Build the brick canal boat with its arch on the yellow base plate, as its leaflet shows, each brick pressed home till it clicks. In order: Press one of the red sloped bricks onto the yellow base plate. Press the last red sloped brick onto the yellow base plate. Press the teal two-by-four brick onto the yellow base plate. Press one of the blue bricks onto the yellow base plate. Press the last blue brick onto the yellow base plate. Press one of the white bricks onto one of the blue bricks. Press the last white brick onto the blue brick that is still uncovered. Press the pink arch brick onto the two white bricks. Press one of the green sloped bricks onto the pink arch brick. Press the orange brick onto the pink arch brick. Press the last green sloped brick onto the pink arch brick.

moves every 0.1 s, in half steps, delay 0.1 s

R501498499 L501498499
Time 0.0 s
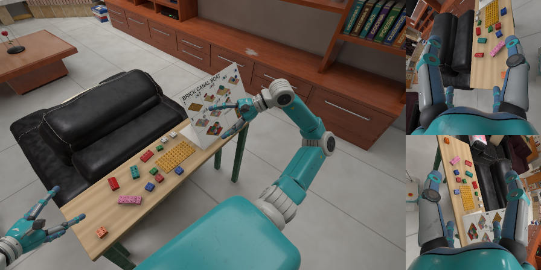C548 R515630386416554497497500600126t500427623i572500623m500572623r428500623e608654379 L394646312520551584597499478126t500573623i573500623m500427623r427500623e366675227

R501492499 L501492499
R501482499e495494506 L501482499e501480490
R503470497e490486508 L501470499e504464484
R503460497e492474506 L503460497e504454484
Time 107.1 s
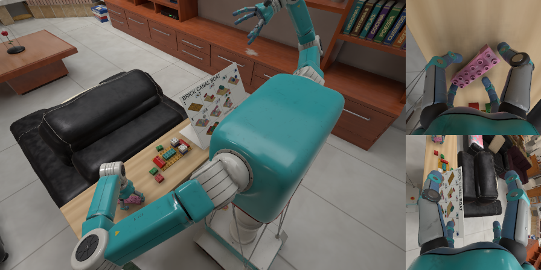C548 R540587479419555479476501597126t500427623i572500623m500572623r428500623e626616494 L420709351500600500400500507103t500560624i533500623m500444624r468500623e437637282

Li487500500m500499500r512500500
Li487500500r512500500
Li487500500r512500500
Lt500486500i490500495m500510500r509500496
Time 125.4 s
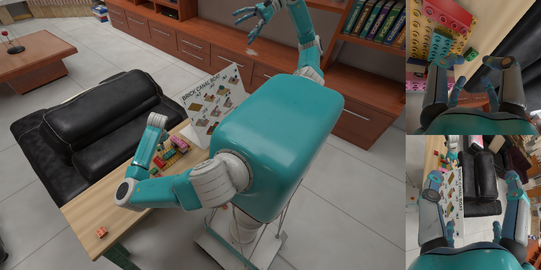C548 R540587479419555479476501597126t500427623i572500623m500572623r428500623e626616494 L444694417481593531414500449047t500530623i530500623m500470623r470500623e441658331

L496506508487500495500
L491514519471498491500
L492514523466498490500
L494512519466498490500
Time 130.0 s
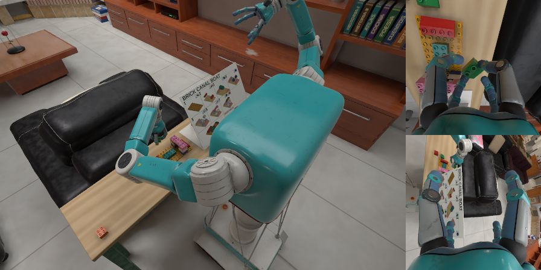C548 R540587479419555479476501597126t500427623i572500623m500572623r428500623e626616494 L442692422491600502401491494025t500519622i531500622m500481623r469500623e440646350

L520474493517562510500
L521476492514562512500
L524478493510562515500
L524480493506562515500
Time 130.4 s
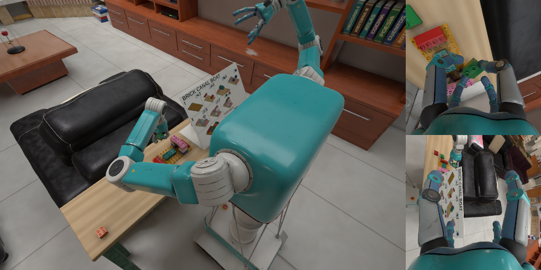C548 R540587479419555479476501597126t500427623i572500623m500572623r428500623e626616494 L446687421488597519409481538025t500519622i531500622m500481623r469500623e436644342

L525482494502562516500
L527484493499564516500
L527486493493564515500
L527486493490562514500
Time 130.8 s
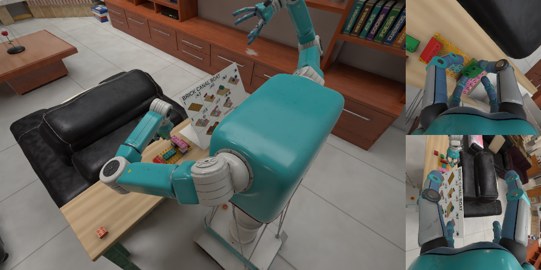C548 R540587479419555479476501597126t500427623i572500623m500572623r428500623e626616494 L451684420487596526435472571025t500519622i531500622m500481623r469500623e433641339

L528486495489562513500
L528486495490564510500
L530486494490564510500
L529486492489564508500
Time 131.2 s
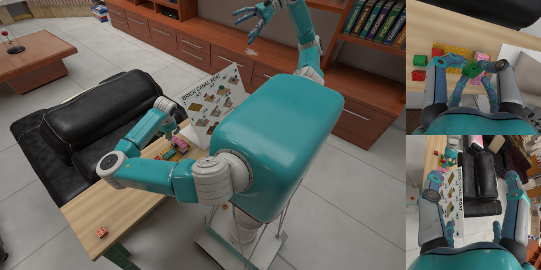C548 R540587479419555479476501597126t500427623i572500623m500572623r428500623e626616494 L458682419491597524484475595025t500519622i531500622m500481623r469500623e432636340

L530486494487564506500
L533486494489564505500
L534486493492564506500
L536488492495564506500
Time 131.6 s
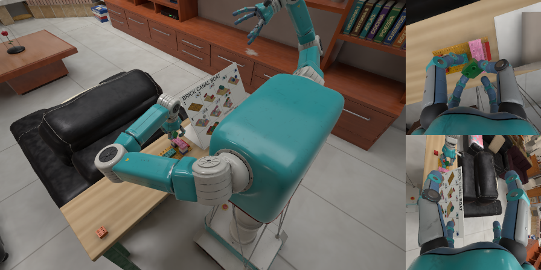C548 R540587479419555479476501597126t500427623i572500623m500572623r428500623e626616494 L465679417496598519532483593025t500519622i531500622m500481623r469500623e432631343

L540496491497564507500
L540506491499560506500
L527514493501538504500
L509516496
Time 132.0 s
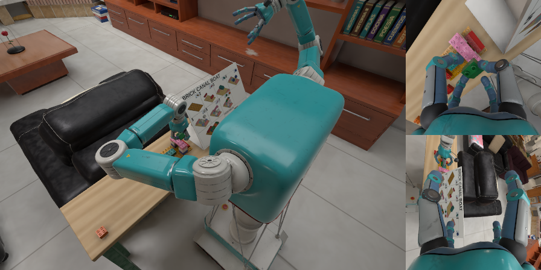C548 R540587479419555479476501597126t500427623i572500623m500572623r428500623e626616494 L472680416500598518567487573025t500519622i531500622m500481623r469500623e432629346

L502514499502502499500
L500510500
L500504500500500500500
L500500500
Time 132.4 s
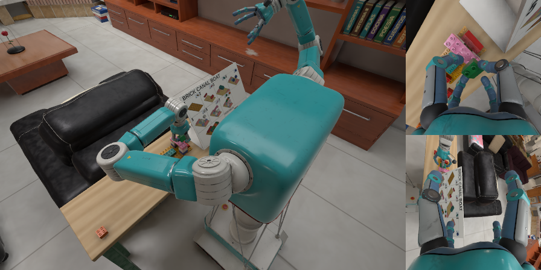C548 R540587479419555479476501597126t500427623i572500623m500572623r428500623e626616494 L473684415500598519572486568025t500519622i531500622m500481623r469500623e432631345

hold
hold
L499508498496500501500
L499520498491500501500
L499520498493500500500
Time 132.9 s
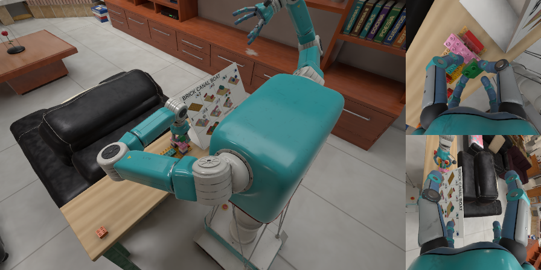C548 R540587479419555479476501597126t500427623i572500623m500572623r428500623e626616494 L473685415500598518572488568025t500519622i531500622m500481623r469500623e432631346

L499516498
L499510498497500500500
L502506499
L502502499
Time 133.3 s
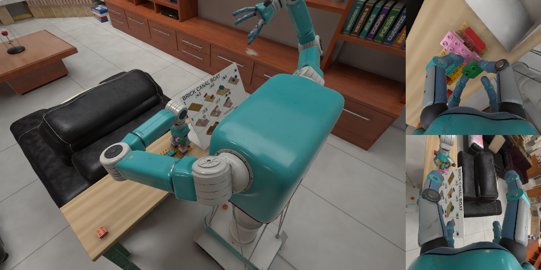C548 R540587479419555479476501597126t500427623i572500623m500572623r428500623e626616494 L472689415500599514572490569025t500519622i531500622m500481623r469500623e433633347

hold
L499498498
hold
hold
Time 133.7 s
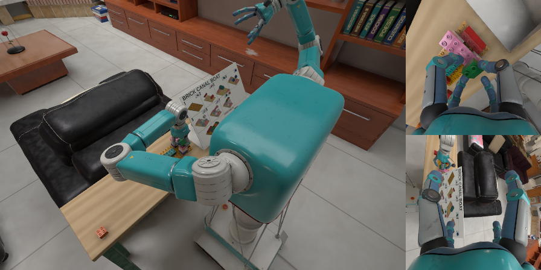C548 R540587479419555479476501597126t500427623i572500623m500572623r428500623e626616494 L472690415500599513572490569025t500519622i531500622m500481623r469500623e434634347

hold
L502500499500498500500
L503504498
L503504498
L502502499
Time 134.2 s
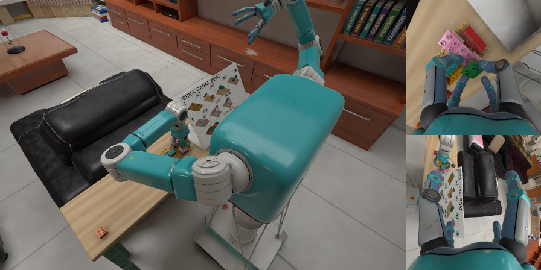C548 R540587479419555479476501597126t500427623i572500623m500572623r428500623e626616494 L473691415500599513571490570025t500519622i531500622m500481623r469500623e434634346

L502502499
L502502499
L500500500
L500500500
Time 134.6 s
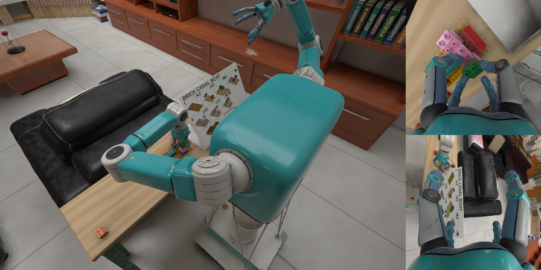C548 R540587479419555479476501597126t500427623i572500623m500572623r428500623e626616494 L473692415500599513571490569025t500519622i531500622m500481623r469500623e434635346

L502500499
L502502499
L502508499
L502512499
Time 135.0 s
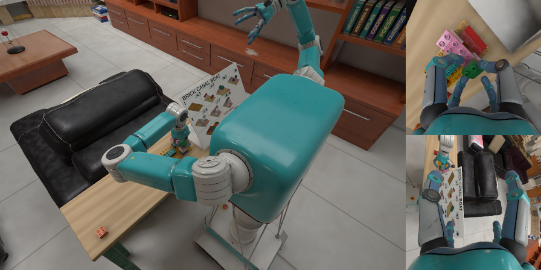C548 R541587479419555479476501597126t500427623i572500623m500572623r428500623e626616494 L473693415500599514571490569025t500519622i531500622m500481623r469500623e434635346

L502518499
L500522497
L500522497
hold
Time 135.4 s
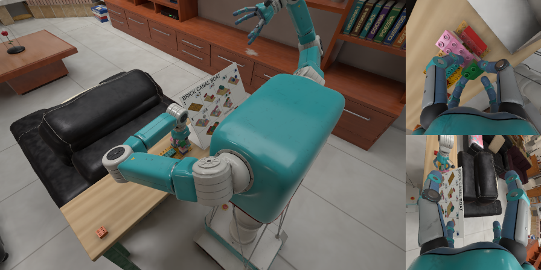C548 R541587478419555479476500597126t500427623i572500623m500572623r428500623e626616494 L473693415500599514571490569025t500519622i531500622m500481621r469500623e434635346

L502512499
L502504499
L502504499
hold
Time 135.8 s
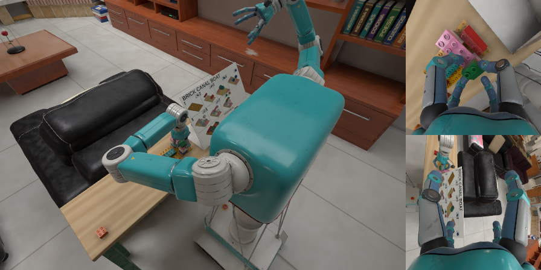C548 R540587479419555479476501597126t500427623i572500623m500572623r428500623e626616494 L473693415500599514571490569025t500519622i531500622m500481621r469500623e434635346

hold
L502502499
L502498499
L502496499
L502496499500502500500
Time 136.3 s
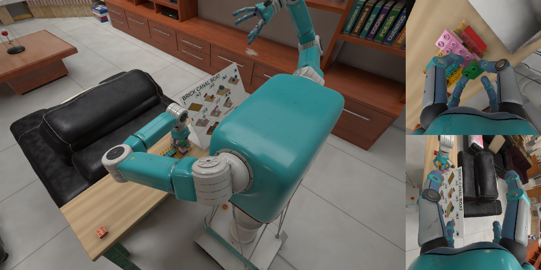C548 R540587479419555479476501597126t500427623i572500623m500572623r428500623e626616494 L473693415500599513571490569025t500520622i531500622m500481621r469500623e434635346

hold
L502498499
L502500499
L502502499
L502504499
L502506499
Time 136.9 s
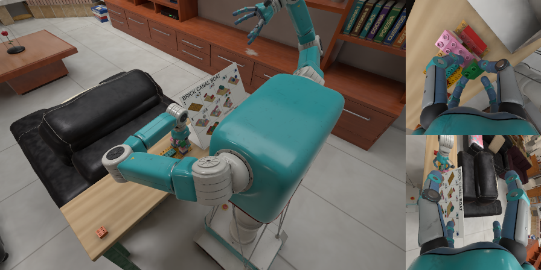C548 R540587479419555479476501597126t500427623i572500623m500572623r428500623e626616494 L473693415500599514572490569025t500520622i531500622m500481621r469500623e434635346

L502506499
L502508499
L502514499
L502518499
L502522499
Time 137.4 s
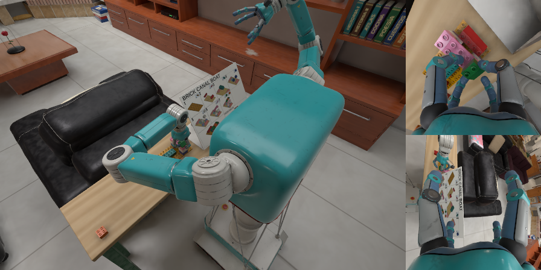C548 R541587479419555479476501597126t500427623i572500623m500572623r428500623e626616494 L473694415500599514572490569025t500520622i531500622m500481621r469500623e434636346

L502528499
L502528499
Li499500500r501500500
L502512499
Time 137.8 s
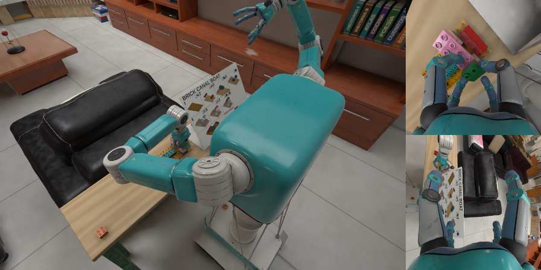C548 R541587478419555479476500597126t500427623i572500623m500572623r428500623e626616494 L473696415500599514572490569025t500520622i531500622m500482620r469500623e434637346

L502502499i499500501r501500501
L502502499
hold
hold
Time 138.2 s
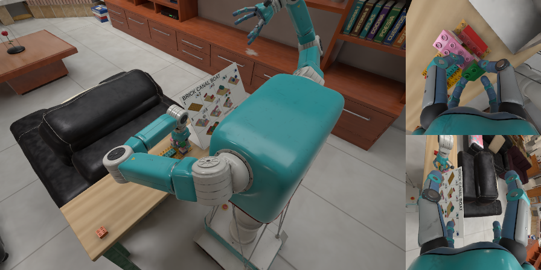C548 R540587479419555479476501597126t500427623i572500623m500572623r428500623e626616494 L473695415500599514572491569025t500520622i531500623m500482620r470500624e434636346

hold
L502502499t500482490m500526485
L502498499t500493497m500510496
L502496499t500501500i501500500m500500501r499500500
L503488500t500502500i503500500m500498500r497500500
L502468499t500502500i504500500m500497500r496500500
L498448494501500502500t500502499i502500500r498500500
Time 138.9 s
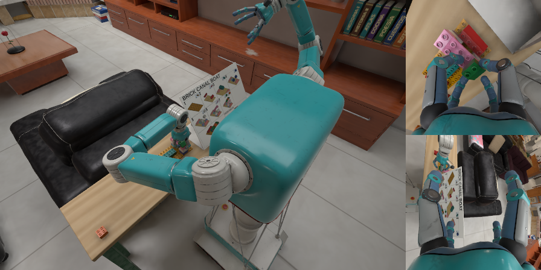C548 R540587479419555479476501597126t500427623i572500623m500572623r428500623e626616494 L473695415500599513572491569029t500523623i531500623m500480621r470500624e434636346

L482442474507498507500i499500500
L466452448515498511500t500504500i496500500m500495501r502500499
L451474427519498516500t500504501m500494502
L442494418517498520500t500504501m500494502r502500499
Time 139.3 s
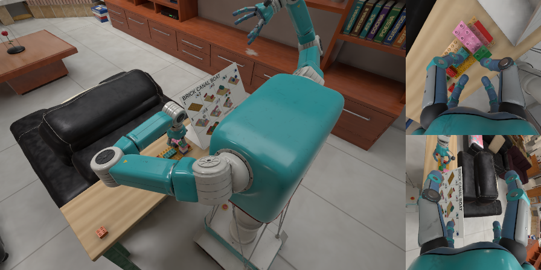C548 R540587479419555479476501597126t500427623i572500623m500572623r428500623e626616494 L467683408494598521572490569036t500526622i531500623m500477621r468500624e430630339

L441504417507496517500m500496501r502500500
L438506416498496511500m500497501
L438506416493498507500r501500500
L438506416492498506500
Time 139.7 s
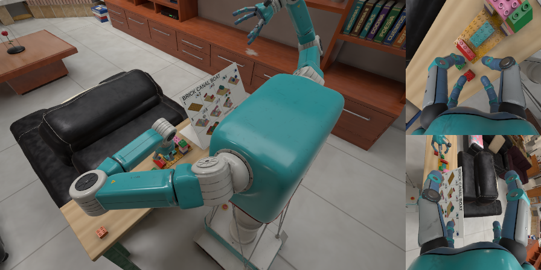C548 R540587479419555479476501597126t500427623i572500623m500572623r428500623e626616494 L454685390483595525571494570044t500529623i530500623m500472623r470500623e426627317

L438506416492496506500
L438506416493496507500
L439506418493496507500
L439506418492496506500
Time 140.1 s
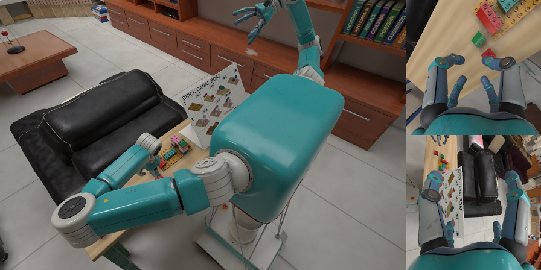C548 R540587479419555479476501597126t500427623i572500623m500572623r428500623e626616494 L442686374479596520570501572044t500529623i529500623m500471623r470500623e428620297

L438506416492496506500
L438506416492496506500
L438504416492498506500
L438504416491498504500
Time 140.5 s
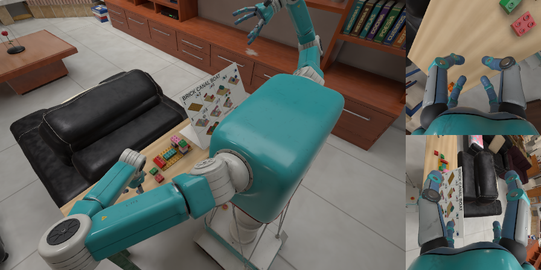C548 R540587479419555479476501597126t500427623i572500623m500572623r428500623e626616494 L426689353473596512567509573044t500529623i529500623m500471623r470500623e434612281

L438506416491496504500
L438506416491496501500
L438506419488498486500
L440504425486498473500
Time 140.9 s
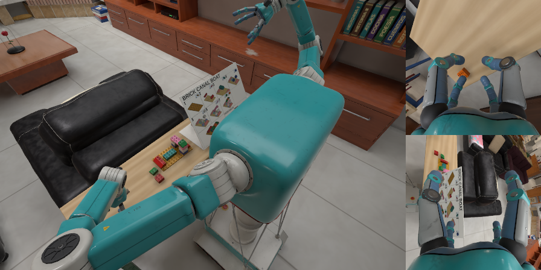C548 R541587479419555479476501597126t500427623i572500623m500572623r428500623e626616494 L413691335473596505566515574044t500529623i529500623m500471623r470500623e440604271

L447502435488498469500
L456500445490498473500
L469500460495500482500
L480498475496500491500
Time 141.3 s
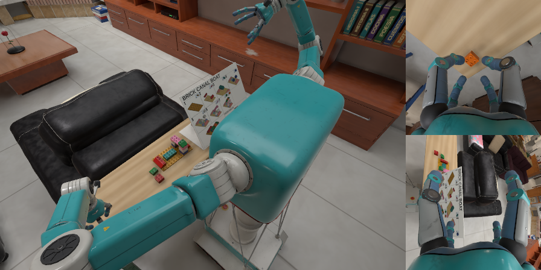C548 R540587479419555479476501597126t500427623i572500623m500572623r428500623e626616494 L402692321493600496567507574044t500529623i529500623m500471623r470500623e441603270

L491498487
hold
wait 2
Lt500503501i503500501m500497501r497500501
Lt500513504i514500503m500487503r486500503
